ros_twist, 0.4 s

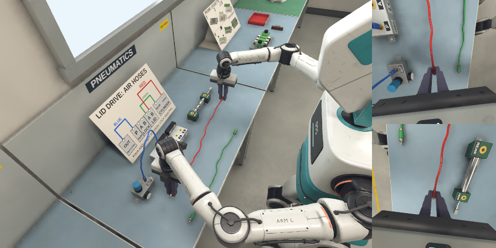R 520 -386 72, -1 -11 -99, 99 -12 0, 14. L 585 214 72, 1 13 -99, -100 10 0, 14. Base. Camera 343 557 932, 27 -61 -75, -94 -33 -7

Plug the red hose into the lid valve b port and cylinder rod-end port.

right_twist: {linear: {x: 0.019, y: -0.006, z: 0.011}, angular: {x: 0.28, y: -0.19, z: -0.20}}
right_gripper: {position: 0.000}
left_twist: {linear: {x: 0.011, y: -0.046, z: 0.009}, angular: {x: -0.26, y: -0.05, z: 0.10}}
left_gripper: {position: 0.000}
cmd_vel: {linear: {x: 0.000, y: 0.000}, angular: {z: 0.000}}
